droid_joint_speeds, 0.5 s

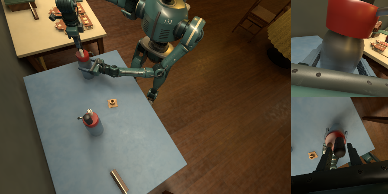R joints 112 56 -96 94 -77 102 -90, 466 -307 1147, 0 0 -100, -78 -62 0, 39. L joints 39 -15 -54 60 89 -23 114, 479 -305 984, 25 -96 -8, -97 -25 0, 79. Torso joints 444. Base. Camera 879 255 1768, -47 -11 -88, -49 86 15

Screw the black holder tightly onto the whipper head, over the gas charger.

[-0.01, 0.00, 0.02, 0.00, -0.01, 0.01, -0.22, 0.84, 0.00, 0.00, 0.00, 0.00, 0.00, 0.00, 0.00, 0.38, 0.000, 0.000, 0.000, 0.000]
